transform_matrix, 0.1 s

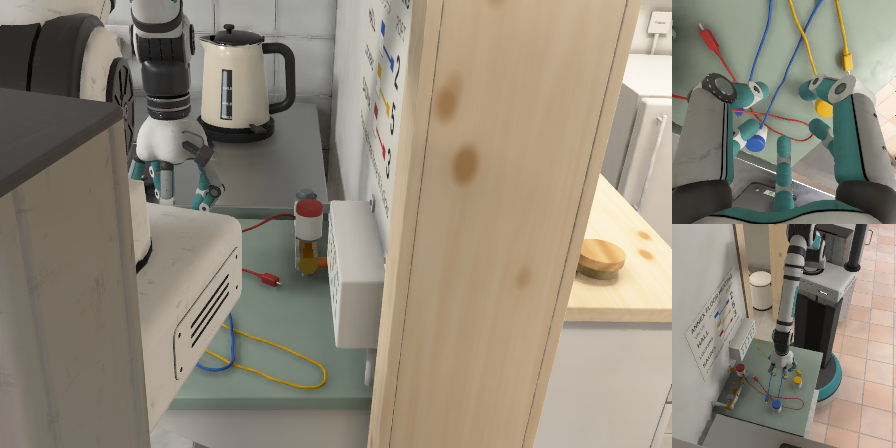R 567 138 131, -1 -4 -100, 7 100 -4, 60, tips 0 -38 147, 36 -12 147, 22 31 147, -22 31 146, -36 -12 146. Base. Camera -324 -282 625, 87 18 -46, 23 -97 6
matrix: -0.998 0.068 -0.014 0.567 0.069 0.997 -0.041 0.138 0.011 -0.042 -0.999 0.131; gripper: 0.060; thumb: 0.000 -0.038 0.147; index: 0.036 -0.012 0.147; middle: 0.022 0.031 0.147; ring: -0.022 0.031 0.146; little: -0.036 -0.012 0.146
base: 0.000 0.000 0.000

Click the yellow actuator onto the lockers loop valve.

matrix: -0.997 -0.080 -0.010 0.544 -0.080 0.997 -0.013 0.183 0.011 -0.012 -1.000 0.118
